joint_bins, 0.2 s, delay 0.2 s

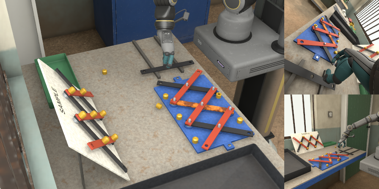R joints 66 43 86 123 -29 35 -40, 412 126 58, 2 -10 -99, 32 94 -9, 14, tips 14 20 91, 14 58 91, 5 37 62. Torso joints 478. Base. Camera 907 1035 830, -31 -68 -66, -92 40 2

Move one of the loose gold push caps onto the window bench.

71 110 83 114 118 123 177 43 128 128 128 128 128 128 128 128 128 128 128 128 128
